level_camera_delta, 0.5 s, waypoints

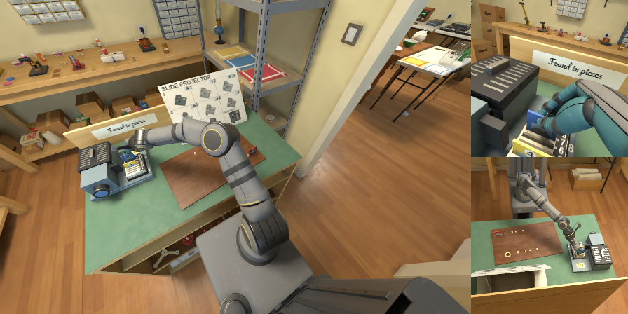R -480 543 436, -53 82 -24, -46 -4 89, 0, tips 12 33 105, 20 45 106, 5 45 106. Base. Camera 639, 0 79 62, 100 0 0

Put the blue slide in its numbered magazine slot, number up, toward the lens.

R501510499t500507498i500497499m500496498
